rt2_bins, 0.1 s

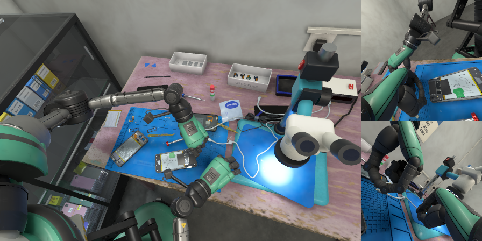R 514 85 48, 61 10 -79, 76 24 61, 0, tips 13 40 123, 21 48 125, 4 50 125, -12 51 122, -28 53 109. L 440 191 54, 2 1 -100, 1 100 1, 0, tips 17 -40 106, 19 -52 108, 7 -44 68, -10 -41 60, -22 -40 55. Camera 362 -77 694, 13 52 -84, 88 -45 -15

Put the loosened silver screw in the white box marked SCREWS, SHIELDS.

0 128 128 128 128 128 128 254 128 128 128 128 128 128 128 128 128 128 128 128 128 128 128 128 128 132 127 128 138 255 128 128 128 128 128 128 128 128 128 128 128 128 128 128 128
